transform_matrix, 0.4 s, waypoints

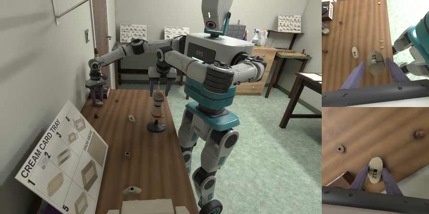R 556 -484 21, 0 0 -100, 93 38 0, 46. L 327 -70 223, -14 -37 -92, -94 35 1, 71. Base. Camera 821 744 667, -47 -74 -48, -86 50 7
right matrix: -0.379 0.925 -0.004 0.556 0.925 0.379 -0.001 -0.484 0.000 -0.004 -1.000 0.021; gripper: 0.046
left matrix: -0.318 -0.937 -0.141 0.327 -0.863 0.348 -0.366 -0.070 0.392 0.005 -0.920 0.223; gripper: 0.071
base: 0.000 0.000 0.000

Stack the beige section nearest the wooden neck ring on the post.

right matrix: -0.264 0.965 0.002 0.528 0.965 0.264 0.004 -0.450 0.003 0.003 -1.000 0.092; gripper: 0.036
left matrix: -0.078 -0.997 -0.029 0.371 -0.917 0.083 -0.391 0.002 0.392 -0.004 -0.920 0.230
